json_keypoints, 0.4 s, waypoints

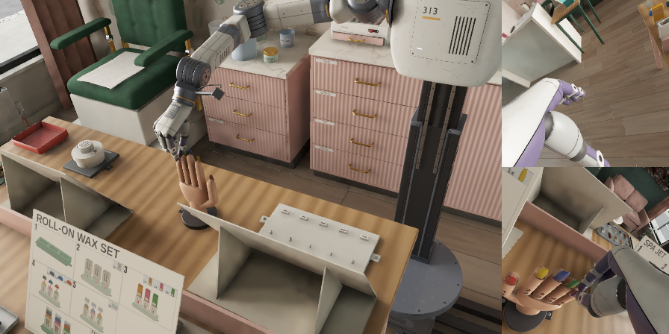R 581 -550 218, 10 0 -100, 98 -15 10, 0, tips 14 38 124, 17 53 126, 6 45 63, -10 43 56, -22 42 51. L 450 250 431, 0 0 -100, -94 -34 0, 96, tips 15 12 123, 21 -106 124, 4 -106 125, -13 -107 122, -28 -104 102. Base. Camera 1269 137 913, -65 -43 -62, -50 86 -8
{"right": {"points": [568.7, -549.5, 337.0, 570.8, -548.0, 216.6, 590.4, -551.0, 218.6], "thumb": [13.9, 38.1, 123.7], "index": [16.5, 52.7, 125.5], "middle": [6.5, 45.2, 63.0], "ring": [-10.3, 43.2, 55.7], "little": [-22.1, 41.8, 50.8]}, "left": {"points": [449.8, 249.6, 550.9, 395.2, 229.9, 430.9, 504.2, 269.8, 431.0], "thumb": [15.0, 12.0, 123.1], "index": [21.1, -105.6, 124.2], "middle": [4.0, -106.2, 125.3], "ring": [-12.6, -106.9, 121.5], "little": [-28.2, -104.4, 102.2]}, "base": [0.0, 0.0, 0.000]}

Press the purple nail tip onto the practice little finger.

{"right": {"points": [570.1, -549.3, 338.0, 571.2, -548.0, 217.6, 590.9, -551.0, 219.5], "thumb": [14.0, 35.6, 122.6], "index": [16.5, 56.7, 125.0], "middle": [6.5, 44.4, 63.6], "ring": [-10.6, 42.7, 55.5], "little": [-21.7, 41.8, 50.7]}, "left": {"points": [449.8, 250.6, 550.5, 395.2, 230.6, 430.6, 504.5, 269.5, 430.5]}, "base": [0.0, 0.6, 0.000]}
